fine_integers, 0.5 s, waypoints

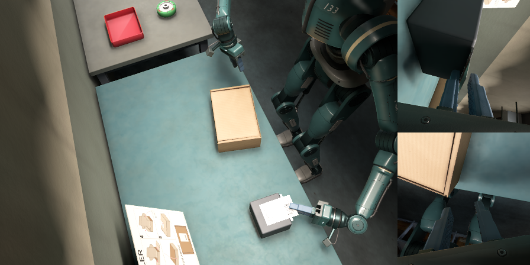R 368 -98 156, -21 24 -95, 27 -92 -29, 33. L 401 496 76, 80 -60 -5, 6 0 100, 14. Base. Camera 712 774 1290, -7 -49 -87, -94 31 -10
36814,-9796,15582,-28243,-4405,2436,3300,40075,49648,7635,14748,7717,6764,1400,0,0,0

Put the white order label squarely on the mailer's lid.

36811,-9793,15585,-28241,-4406,2435,3300,40020,49649,7618,14747,7731,6770,0,9,14,0
